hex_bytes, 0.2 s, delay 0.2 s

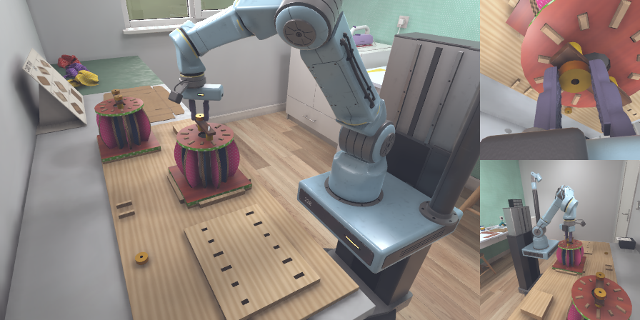R -125 326 763, 0 100 0, 99 0 -13, 24. Base. Camera 540, 0 53 85, 100 0 0

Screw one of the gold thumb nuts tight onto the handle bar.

84980D8007FF7FFD9CB69800800800
